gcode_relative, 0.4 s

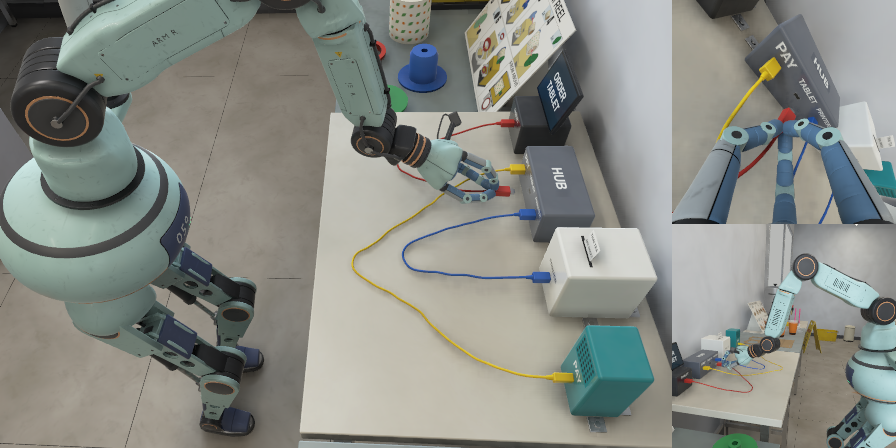R 647 86 54, 87 -10 -48, 13 -90 41, 1, tips 0 -10 146, 6 3 145, -8 6 147. Base. Camera 434 -619 812, -7 63 -78, 100 5 -5

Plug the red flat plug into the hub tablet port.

G91 G1 X5.9 Y-0.6 Z-3.4 A0.1 B0.0 C0.4 S0.0
M100 (index) 0.4 0.8 0.0
M100 (middle) -1.3 0.5 1.1
